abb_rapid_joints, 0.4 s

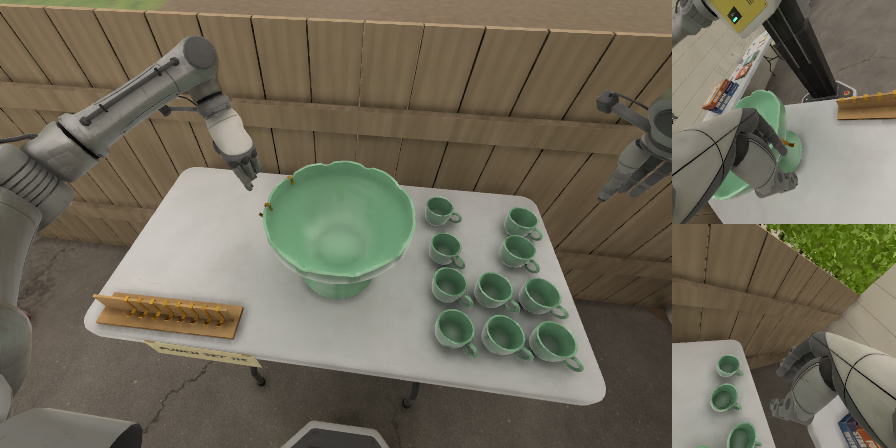R joints 66 86 -59 108 -119 88 -90, 583 -433 347, 2 2 -100, 63 -78 0, 34, tips 14 25 134, 25 76 136, 6 76 136, -11 77 131. L joints 55 53 -40 88 107 -102 -93, 623 279 256, 13 -1 -99, 72 69 8, 16, tips 15 -28 135, 16 -74 135, 7 -45 78, -11 -43 71. Torso joints 774. Base. Head 7 50. Camera 132 9 727, 63 8 -77, 12 -99 0
T_ROB_R: MoveAbsJ [65.7,85.9,-58.6,108.3,-118.9,88.4,-90.2], vmax, fine, tool0;
T_ROB_R: g_MoveTo 34.4;
T_ROB_R: Set_thumb [14.4,25.3,134.0];
T_ROB_R: Set_index [25.2,75.6,135.5];
T_ROB_R: Set_middle [6.5,76.2,135.6];
T_ROB_R: Set_ring [-11.4,76.5,131.5];
T_ROB_L: MoveAbsJ [55.5,52.7,-39.7,87.9,106.6,-101.7,-93.1], vmax, fine, tool0;
T_ROB_L: g_MoveTo 15.7;
T_ROB_L: Set_thumb [14.8,-27.9,134.6];
T_ROB_L: Set_index [16.4,-74.2,134.9];
T_ROB_L: Set_middle [6.9,-45.4,77.8];
T_ROB_L: Set_ring [-11.0,-43.2,70.6];
Set_torso [773.6];
Set_base [0.0,0.0,0.0];
Set_head [6.8,50.3];

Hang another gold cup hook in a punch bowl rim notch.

T_ROB_R: MoveAbsJ [65.7,85.8,-58.6,108.2,-119.0,88.4,-90.3], vmax, fine, tool0;
T_ROB_R: Set_thumb [14.6,24.7,134.1];
T_ROB_R: Set_middle [6.2,75.8,135.8];
T_ROB_R: Set_ring [-11.4,77.2,131.4];
T_ROB_L: MoveAbsJ [44.2,61.4,-38.9,97.2,103.7,-101.5,-108.9], vmax, fine, tool0;
T_ROB_L: g_MoveTo 16.0;
T_ROB_L: Set_thumb [14.7,-27.5,134.2];
T_ROB_L: Set_index [16.3,-73.8,134.8];
T_ROB_L: Set_middle [6.9,-46.5,80.0];
T_ROB_L: Set_ring [-11.0,-43.2,71.5];
